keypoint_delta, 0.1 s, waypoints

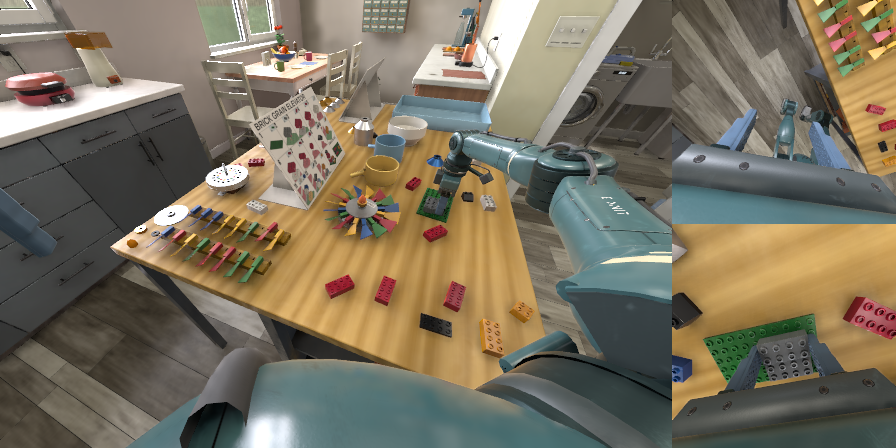R 343 469 582, 1 100 -1, -48 0 -88, 62. L -344 177 140, -2 100 0, 90 2 43, 73. Base. Head -20 44. Camera 1298, 0 69 72, 100 0 0

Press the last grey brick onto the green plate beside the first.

R500516500495500491505500509 L500501501499499500499499500 B500500500 E501500
